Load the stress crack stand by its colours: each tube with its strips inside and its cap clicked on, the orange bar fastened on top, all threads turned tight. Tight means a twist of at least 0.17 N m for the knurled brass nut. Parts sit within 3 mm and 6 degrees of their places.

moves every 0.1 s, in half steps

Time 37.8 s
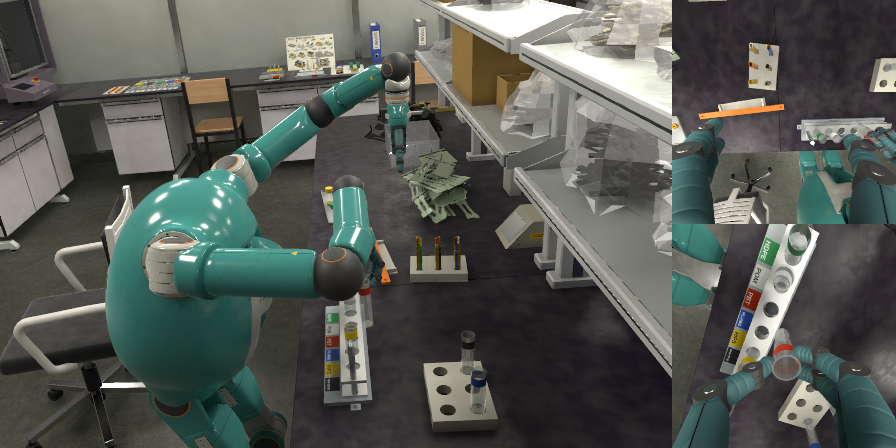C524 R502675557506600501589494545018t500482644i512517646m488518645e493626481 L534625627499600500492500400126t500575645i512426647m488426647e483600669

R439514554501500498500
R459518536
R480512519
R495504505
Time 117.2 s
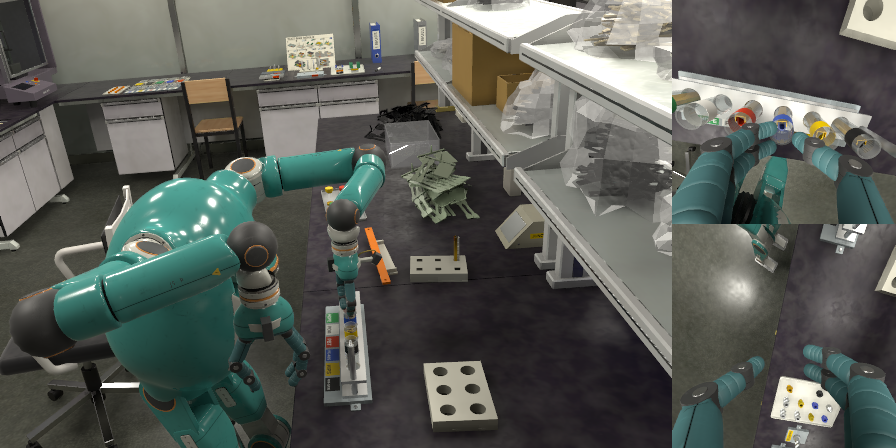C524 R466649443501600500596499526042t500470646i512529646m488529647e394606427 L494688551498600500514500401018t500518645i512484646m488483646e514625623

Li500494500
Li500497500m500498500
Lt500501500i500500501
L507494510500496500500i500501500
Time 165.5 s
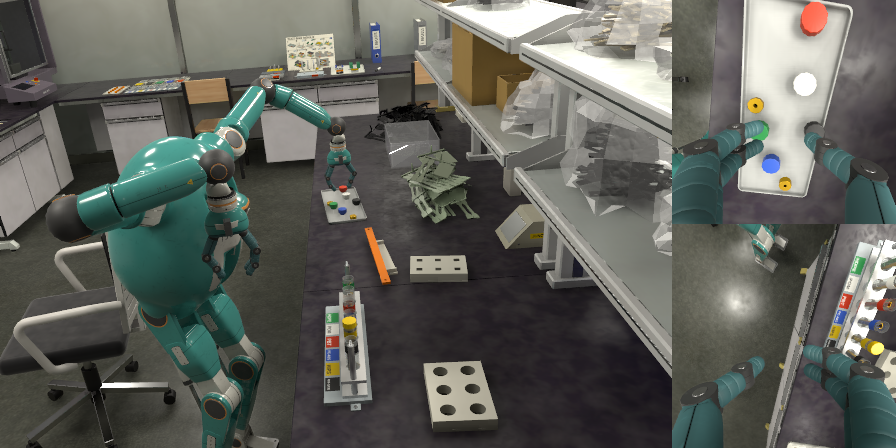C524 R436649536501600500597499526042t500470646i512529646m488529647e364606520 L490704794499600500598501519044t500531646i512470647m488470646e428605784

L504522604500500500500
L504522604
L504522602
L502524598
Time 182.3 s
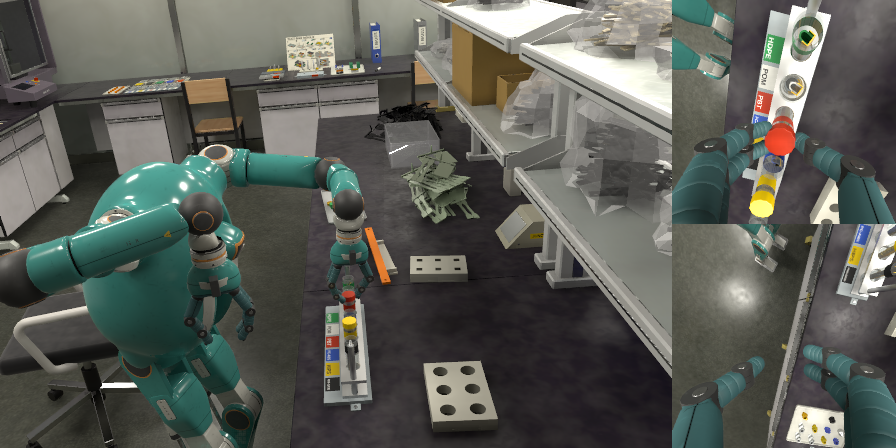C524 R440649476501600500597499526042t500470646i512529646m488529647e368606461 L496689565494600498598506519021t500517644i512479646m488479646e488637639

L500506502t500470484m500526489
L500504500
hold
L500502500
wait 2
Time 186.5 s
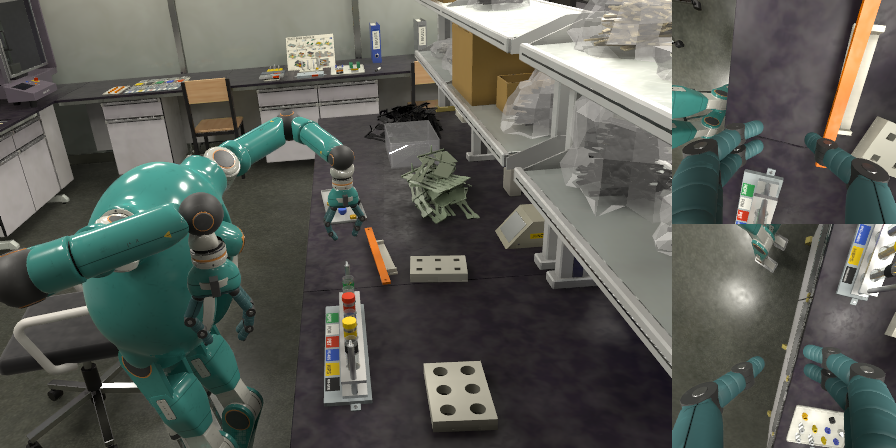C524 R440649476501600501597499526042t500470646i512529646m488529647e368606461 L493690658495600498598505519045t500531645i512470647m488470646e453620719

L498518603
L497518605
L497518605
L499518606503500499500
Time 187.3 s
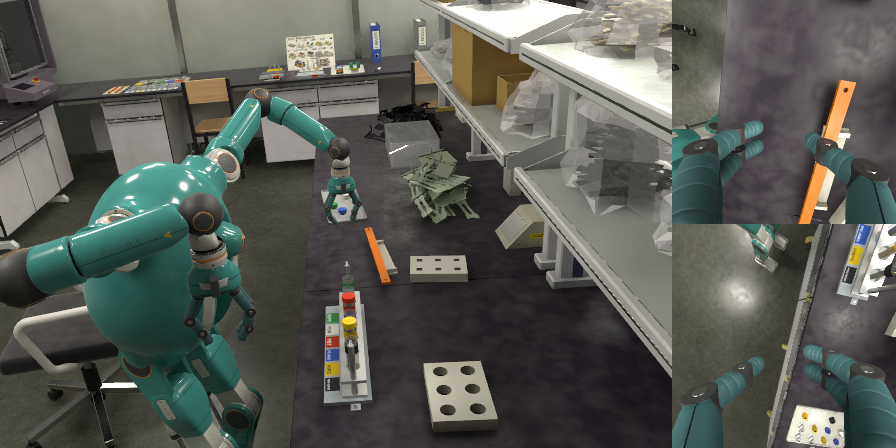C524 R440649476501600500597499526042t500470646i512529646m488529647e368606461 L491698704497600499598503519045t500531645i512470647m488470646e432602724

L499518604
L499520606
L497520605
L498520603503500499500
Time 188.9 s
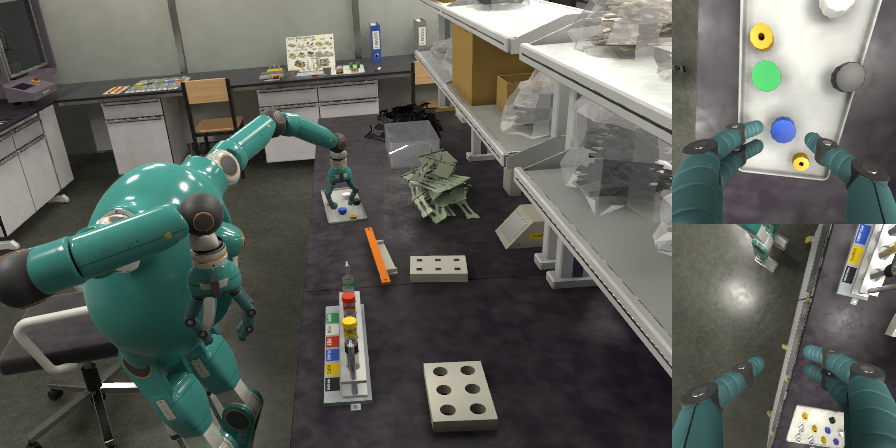C524 R440649476501600500597499526042t500470646i512529646m488529647e368606461 L490712769499600500598501519045t500531645i512470647m488470646e440620726

L500518500
L501534498
L501532498
L500516500501500498500
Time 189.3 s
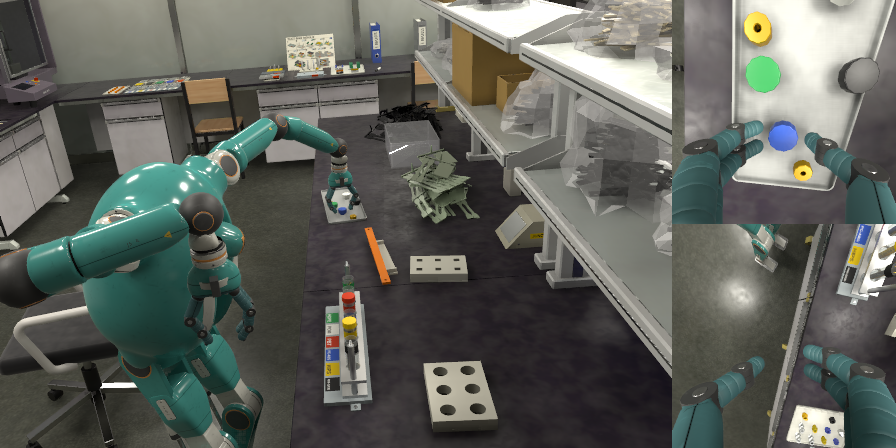C524 R440649476501600500597499526042t500470646i512529646m488529647e368606461 L490717769499600500598501519045t500531645i512470647m488470646e441623726

L500506500
hold
hold
hold
Lt500492500i500509500m500508500
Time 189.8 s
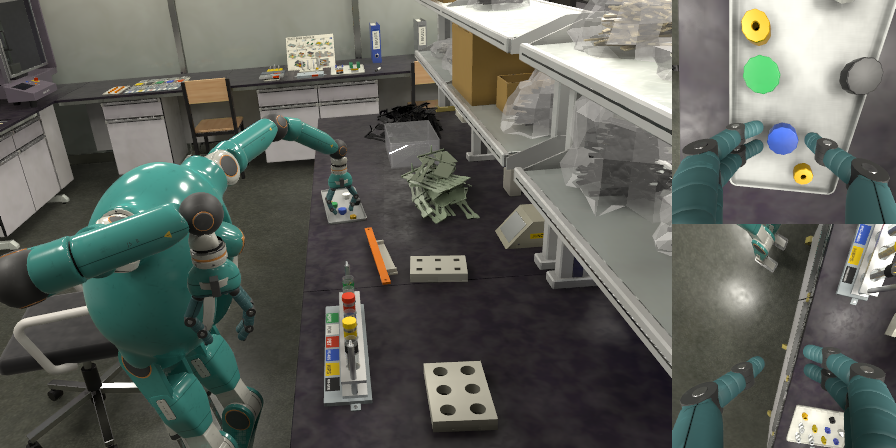C524 R440649476501600500597499526042t500470646i512529646m488529647e368606461 L490718769500600500598500519044t500531645i512470647m488470646e441623726

L500500500t500488500i500512500m500512500
Lt500488500i500513500m500512500
Lt500498499i500503499m500502499
Lt500495498i500504498m500504499
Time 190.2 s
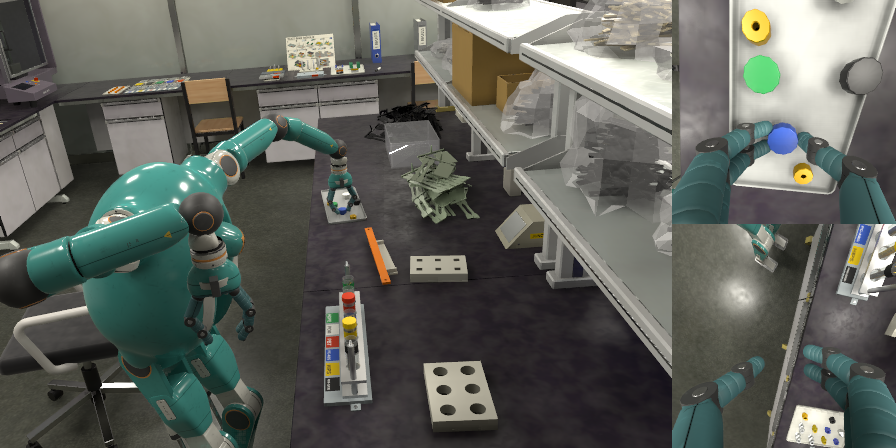C524 R440649476501600500597499526042t500470646i512529646m488529647e368606461 L490718769500600500598500519026t500523645i512479647m488479646e441623726

Lt500489496i500507497m500507497
Lt500487495i500509497m500509497
Lt500488496i500509497m500509497
L500492494i500510497
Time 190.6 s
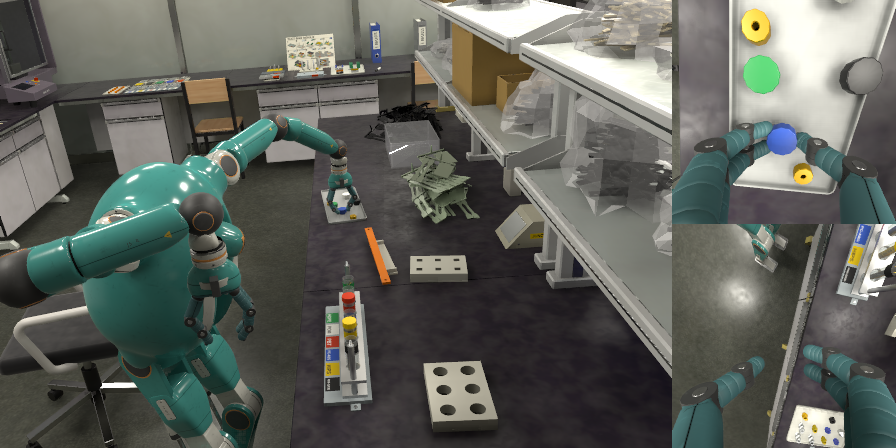C524 R440649476501600500597499526042t500470646i512529646m488529647e368606461 L490718769500600500598500519023t500520645i512480646m488479646e441623726

L501476479
L501466454
L500464422
L501466401499500502500
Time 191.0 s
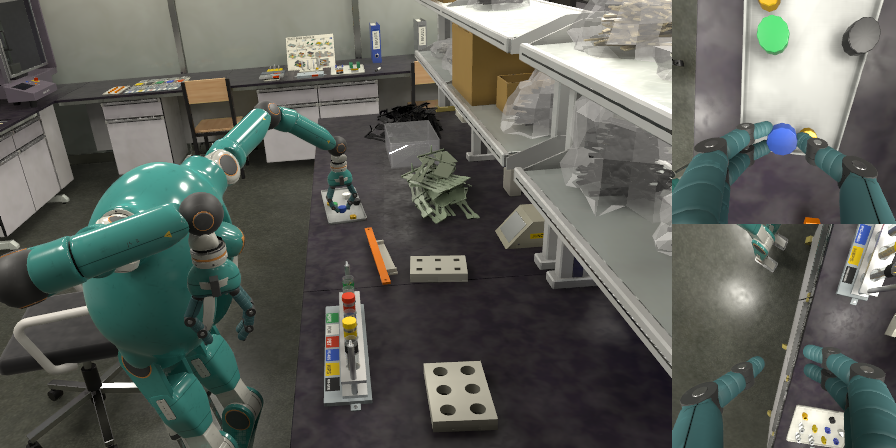C524 R440649476501600500597499526042t500470646i512529646m488529647e368606461 L490711756500600501598500519023t500520645i512480646m488479646e437613726

L501468394
L501472394
L502472392
L502472392
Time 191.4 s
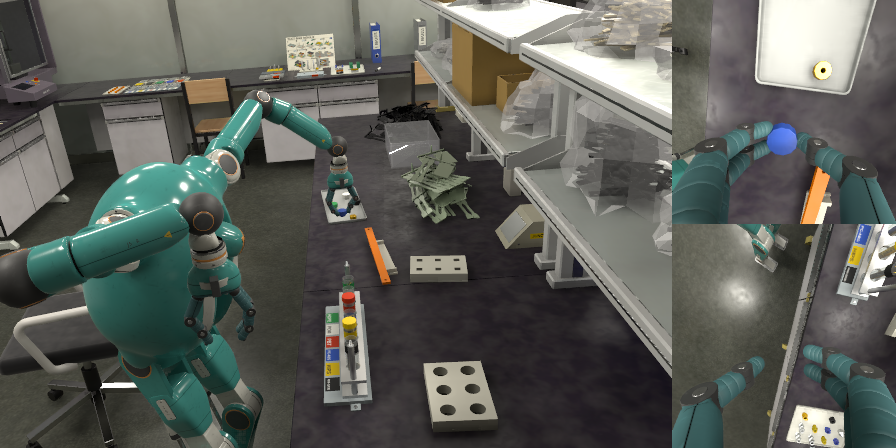C524 R440649476501600500597499526042t500470646i512529646m488529647e368606461 L491705732499600501598501519023t500520645i512480646m488479646e432603724

L501472394
L501474394
L502474392
L502476392
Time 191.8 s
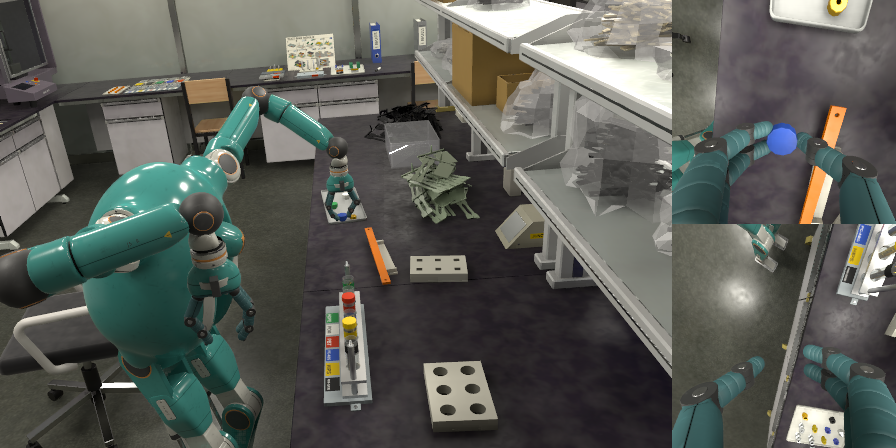C524 R440649476501600500597499526042t500470646i512529646m488529647e368606461 L491699708499600501598501519023t500520645i512480646m488479646e430600723

L504476393
L503474395
L502474392
L502474392
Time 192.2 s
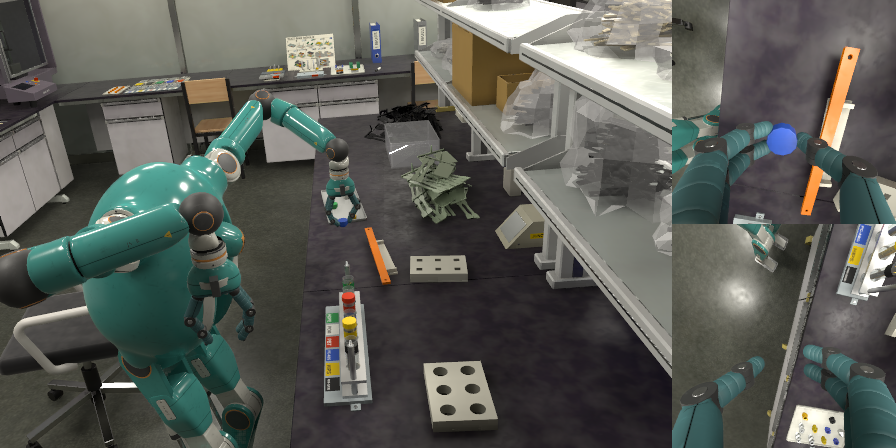C524 R440649476501600500597499526042t500470646i512529646m488529647e368606461 L491693685499600501598501519023t500520645i512480646m488480646e435604723

L501476394
L504476393e560548487
L504476393499500502500
L502474392
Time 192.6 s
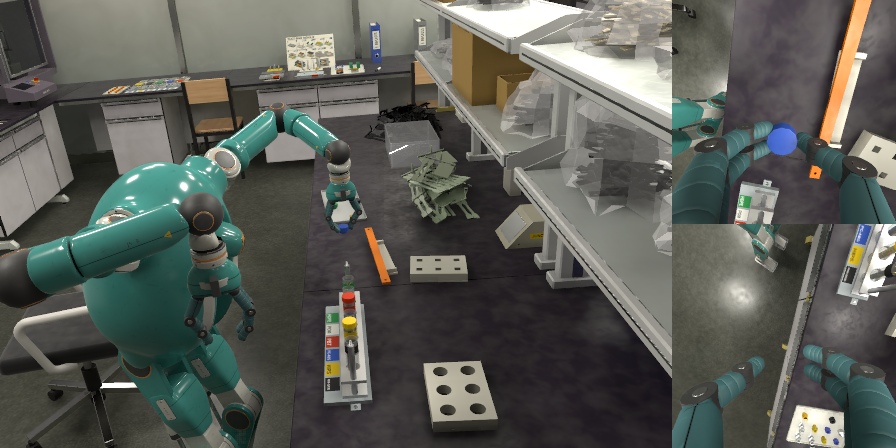C524 R440649476501600500597499526042t500470646i512529646m488529647e368606461 L492688661498600501598501518023t500520645i512480646m488480646e448615721

L502476392
L504478393
L504478393
L502478392
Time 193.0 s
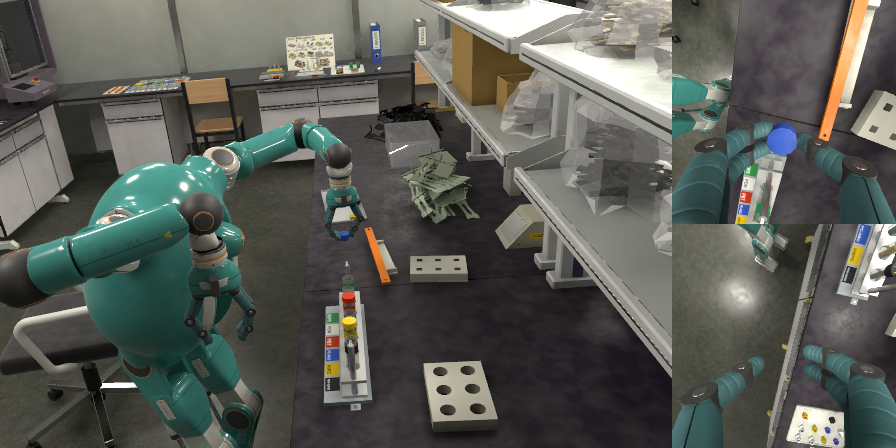C524 R440649476501600500597499526042t500470646i512529646m488529647e368606461 L493683638498600501598502519023t500520645i512480646m488480646e466626709

L502478392
L502478392
L502480392e557506405
L502482392497500501500
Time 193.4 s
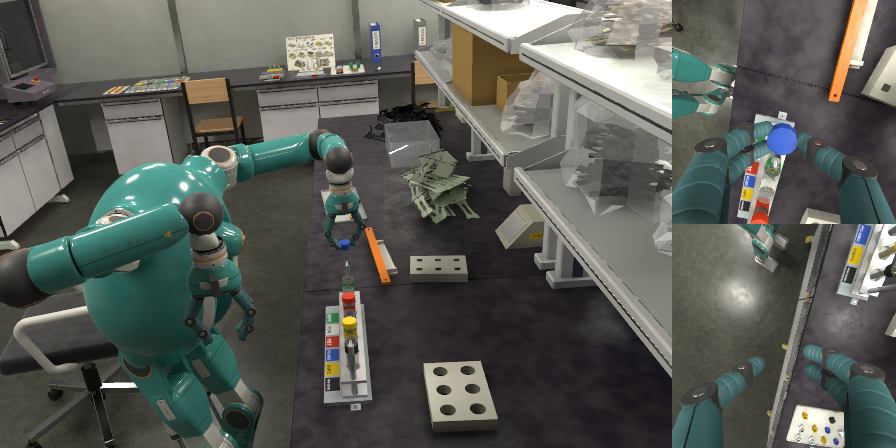C524 R440649476501600500597499526042t500470646i512529646m488529647e368606461 L494678614498600501598502518023t500520645i512480646m488480646e481630688

L502482392
L502486392
L502486392
L503488391
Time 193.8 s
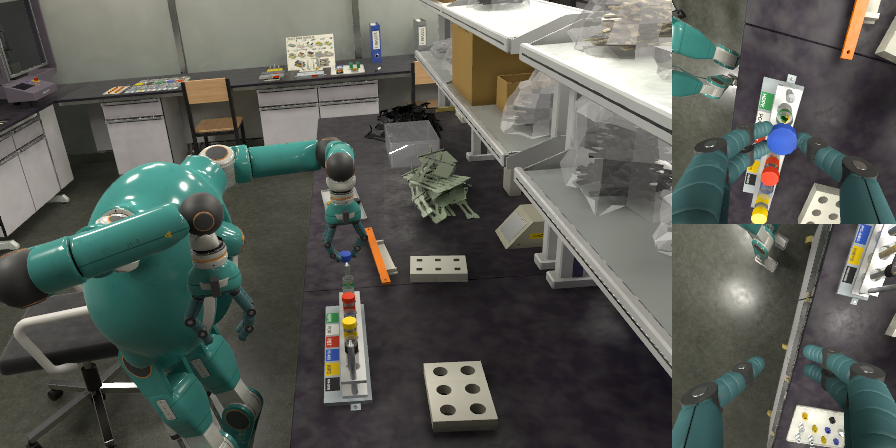C524 R440649476501600500597499526042t500470646i512529646m488529647e368606461 L494675590498600500598502519023t500520645i512480646m488480646e488630665

L503490391e510472393
L503494391e503468395
L503498391
L501514394
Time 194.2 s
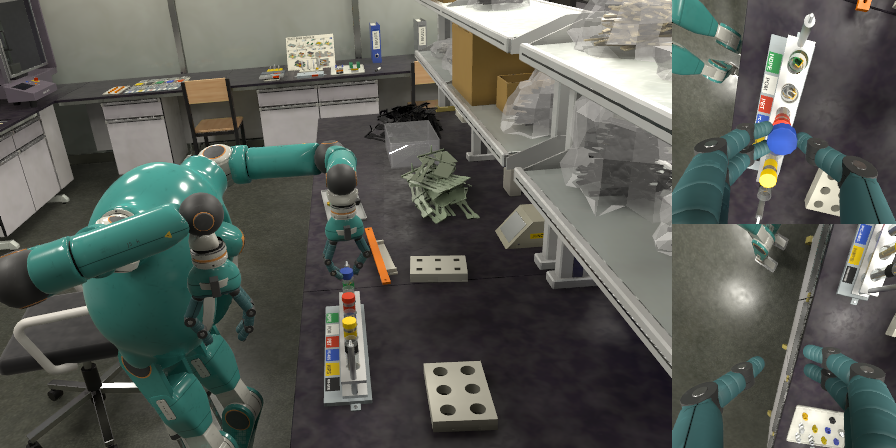C524 R440649476501600500597499526042t500470646i512529646m488529647e368606461 L495674565498600500598502519023t500520645i512480646m488480646e489626641

L502528399498500499500
L502542422
L501550460
L500542487
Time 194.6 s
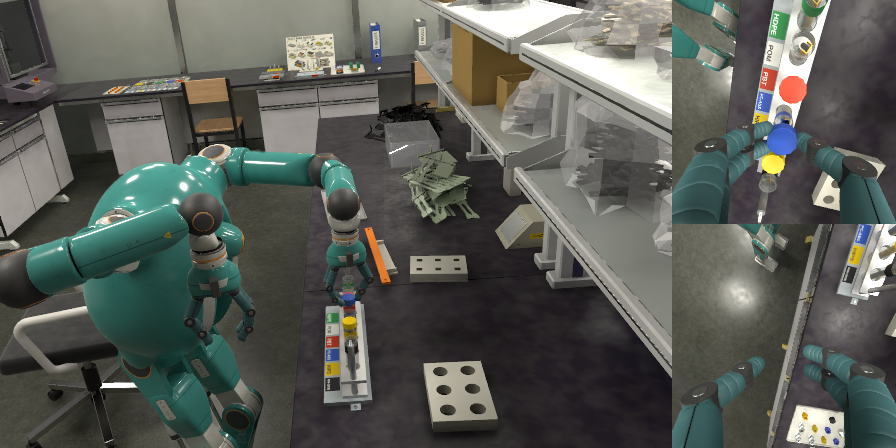C524 R440649476501600500597499526042t500470646i512529646m488529647e368606461 L495684551498600500598502519023t500520645i512480646m488480646e485629625

L501520498
hold
hold
hold
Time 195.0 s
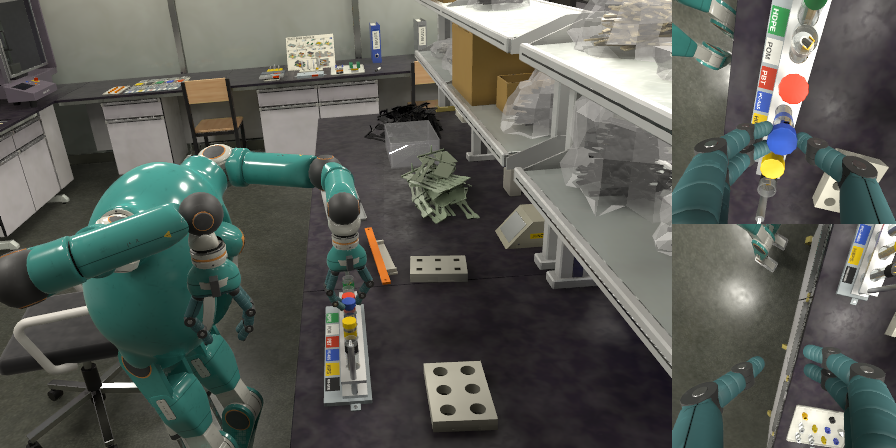C524 R440649476501600500597499526042t500470646i512529646m488529647e368606461 L495685551498600500598502519023t500520645i512480646m488480646e485630625

L500506500501500503500t500480492i500516495m500516494
L500510500t500470485i500524490m500525490
L500514500t500468483i500526489m500526489
L500516500m500526489
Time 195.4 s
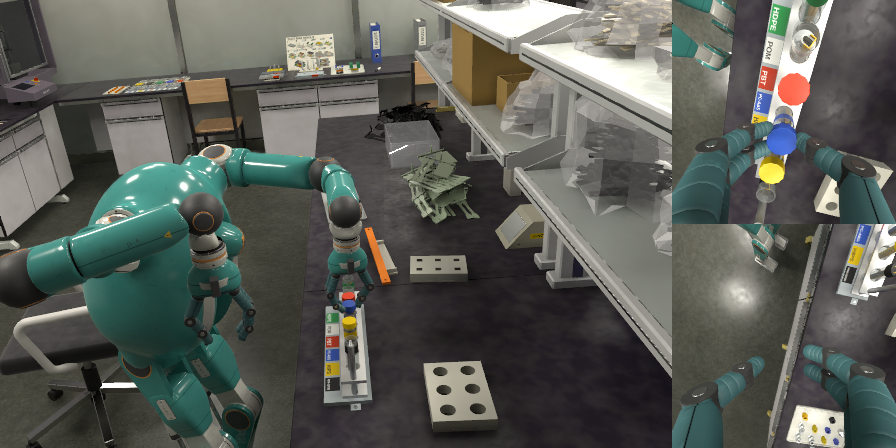C524 R440649476501600500597499526042t500470646i512529646m488529647e368606461 L495687551497600500598503519021t500519644i512481646m488480646e485631624

L500518500
L500522500t500470484
L500526500
L500530500
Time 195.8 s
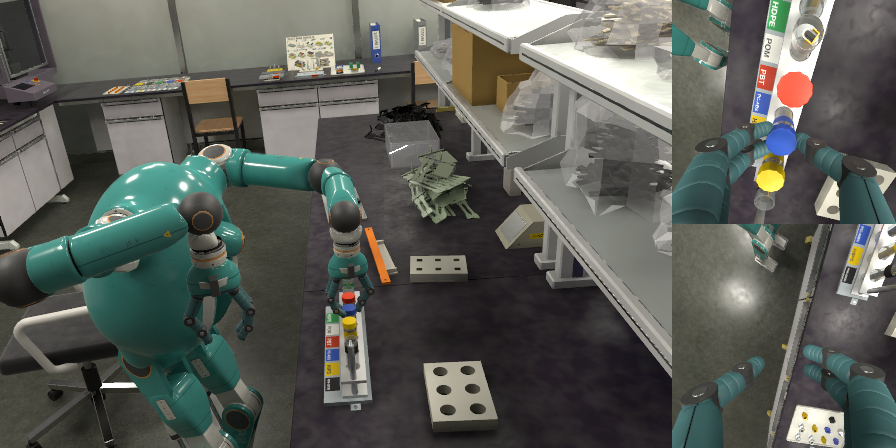C524 R440649477501600500597499526042t500470646i512529646m488529647e368606461 L495690551497600499598503519021t500519644i512481646m488480646e485633624

L499532502t500469483
L499528502
L499514502
L499500502501504503500
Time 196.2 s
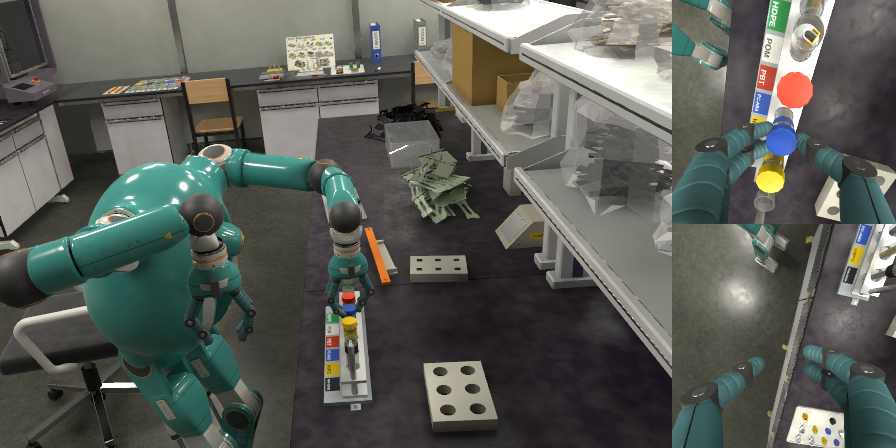C524 R440649476501600501597499526042t500470646i512529646m488529647e368606460 L495690551496600500598504518021t500519644i512481646m488480646e485633624

L500494500502524501500
L498488499501544498500
L490482499501534492500
L484480498501512485500
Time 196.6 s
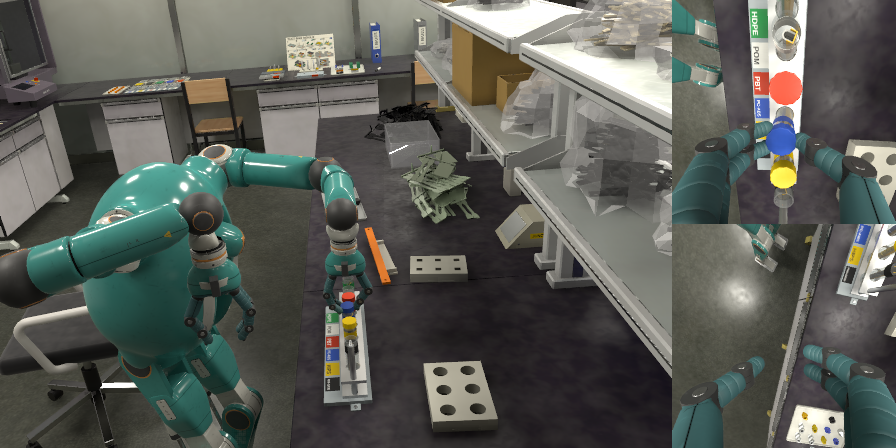C524 R440649476501600500597499526042t500470646i512529646m488529647e368606461 L494687551500600501600500496021t500518644i512480646m488480646e485631624

L480488497503500480500
L482496498503498480500
L502502501499500502500
L522502504496500522500i500527488
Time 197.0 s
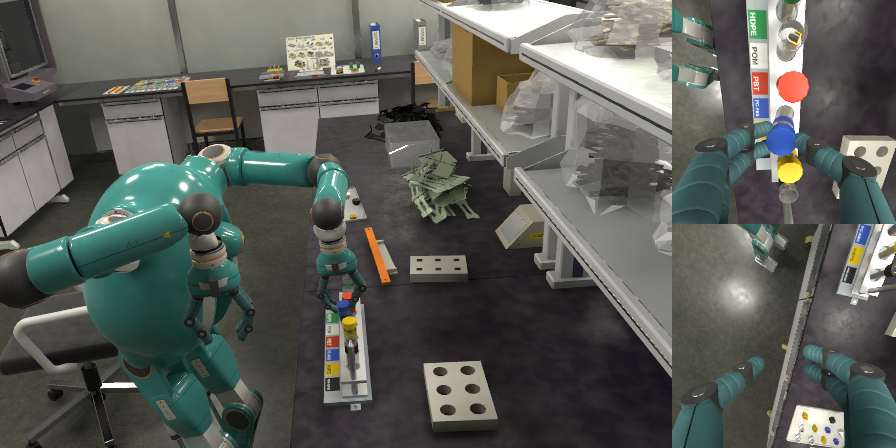C524 R440649476501600500597499526042t500470646i512529646m488529647e368606461 L493686551505600501600495496021t500518644i512480646m488480646e485629624

L524506504498500523500
L512508502500500513500
L503508499
L500508500
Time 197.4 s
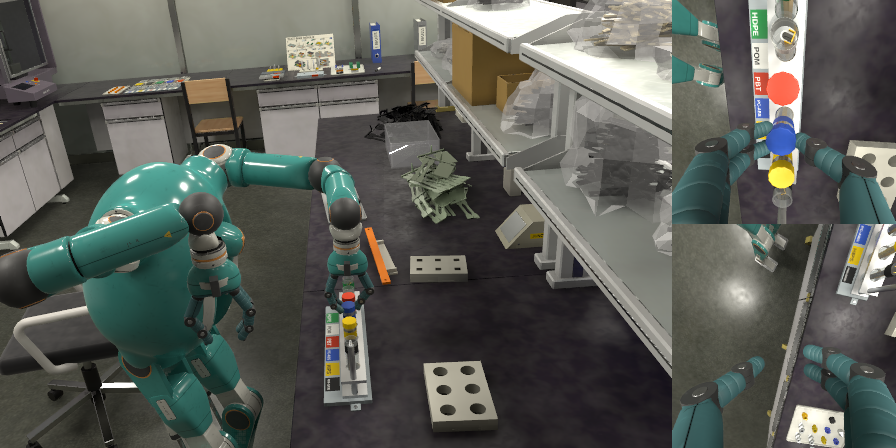C524 R440649476501600500597499526042t500470646i512529646m488529647e368606461 L495688551497600501600503496021t500518644i512480646m488480646e485631624

hold
hold
hold
hold
L508492496501500509500
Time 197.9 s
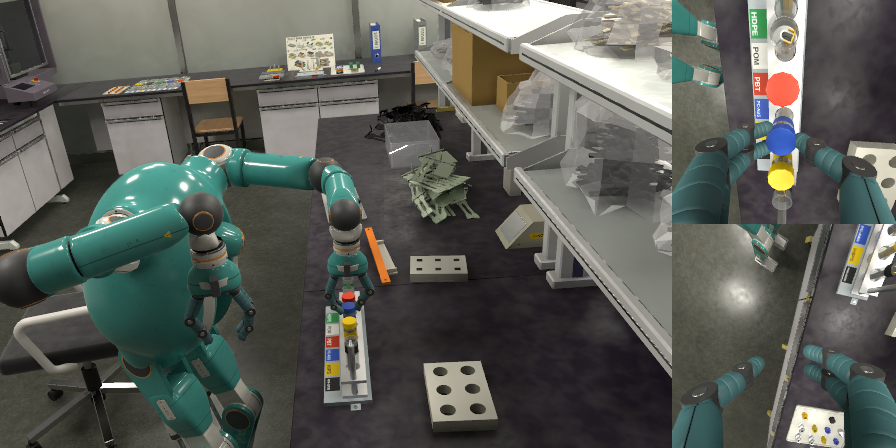C524 R440649476501600500597499526042t500470646i512529646m488529647e368606461 L495688551497600501600503496021t500518644i512480646m488480646e485632624

L515486495503500516500
L520492492503500520500
L519500494504500518500
L500502500501500498500
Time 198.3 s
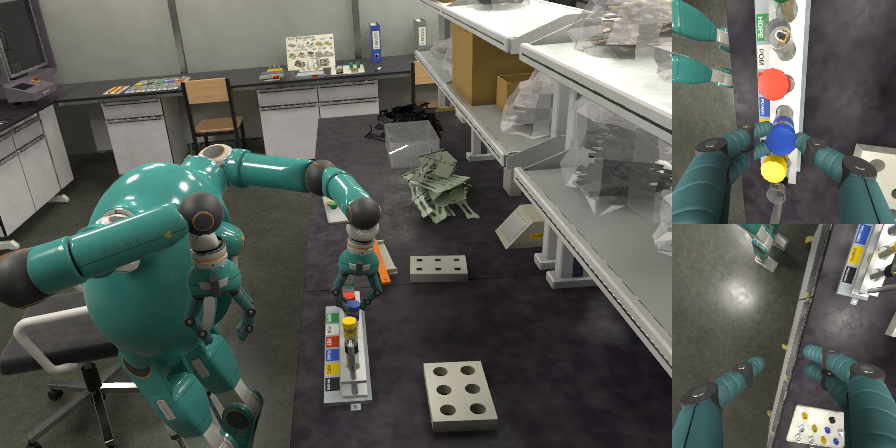C524 R440649476501600500597499526042t500470646i512529646m488529647e368606461 L499687550483598503598517497021t500518644i512480646m488480646e482632618

L479500505495500477500
L478504509493500478500
L487506506496500488500
L496510501
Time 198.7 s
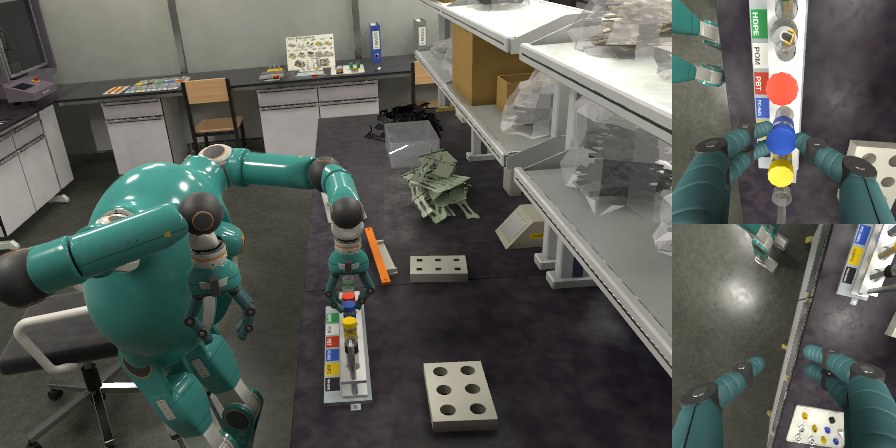C524 R440649477501600500597499526042t500470646i512529646m488529647e368606461 L495687551496600500600504496021t500518644i512480646m488480646e485631624

L501512498
L501510498
L500506500
hold
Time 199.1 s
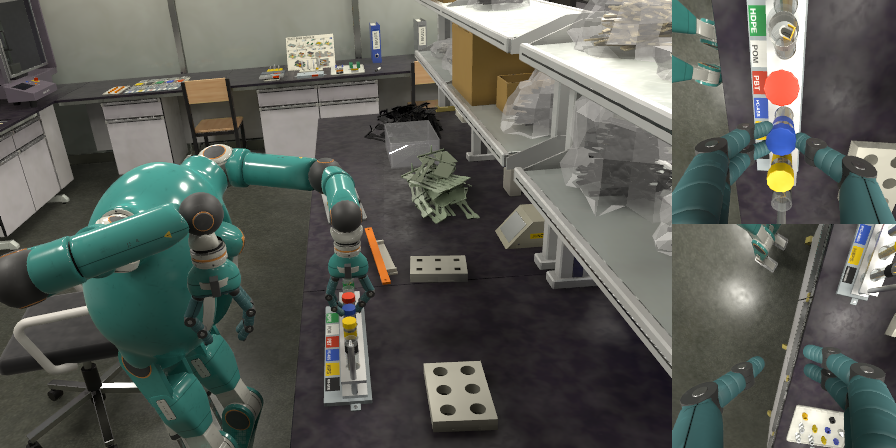C524 R440649476501600500597499526042t500470646i512529646m488529647e368606461 L495689551496600500600504496021t500518644i512480646m488480646e485632624

hold
hold
L500498500501500503500
L499498502501500504500
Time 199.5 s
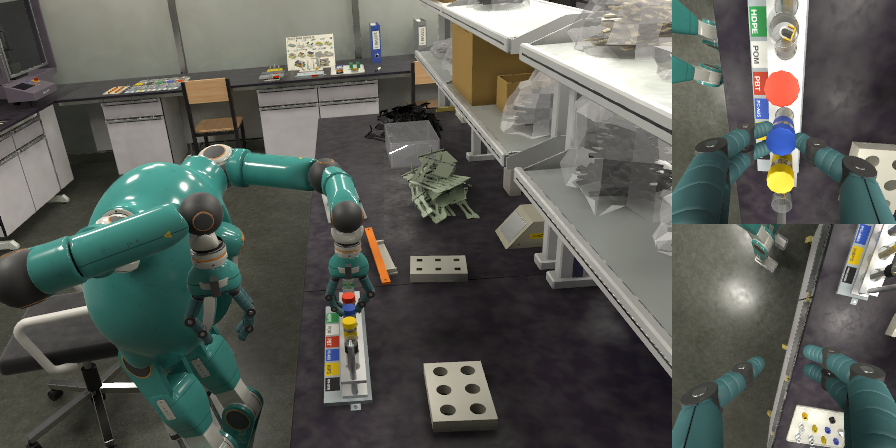C524 R440649476501600500597499526042t500470646i512529646m488529647e368606461 L495689551495600501600505496021t500518644i512480646m488480646e485632624

L500500500
L502502501
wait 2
Lt500476489i500521492m500521492
Lt500492497i500507498m500507498
Lt500501500i500499500m500499500
L500498500t500502500i500498500m500498500
